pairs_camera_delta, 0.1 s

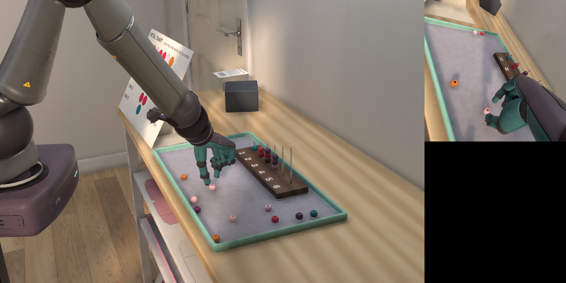R 0 81 1240, 6 92 39, 55 -35 76, 12, tips 15 27 125, 15 66 126, 6 43 74, -10 40 66, -21 39 60. Camera 598, -5 -92 -39

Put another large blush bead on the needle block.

position x=+1 y=+16 z=+7 rotation rx=-0.3 ry=+0.0 rz=+0.0 grip=+1 thumb thumb_x=+0 thumb_y=+0 thumb_z=+0 index index_x=+0 index_y=+0 index_z=+0 middle middle_x=+0 middle_y=+0 middle_z=+0 ring ring_x=+0 ring_y=+0 ring_z=+0 little little_x=+0 little_y=+0 little_z=+0
